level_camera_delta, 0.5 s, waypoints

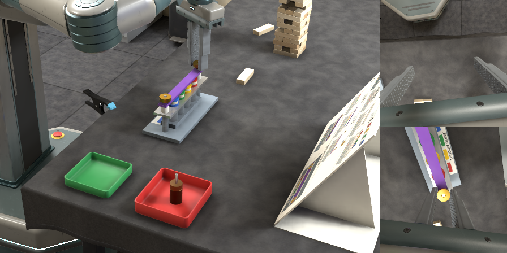R 38 731 1432, 0 100 0, -62 0 78, 26. L 26 692 1732, 0 100 0, 34 0 94, 128. Camera 843, 1 54 84, 100 -2 0

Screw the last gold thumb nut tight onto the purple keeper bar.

R500500501500591500474 L500500500500500500500
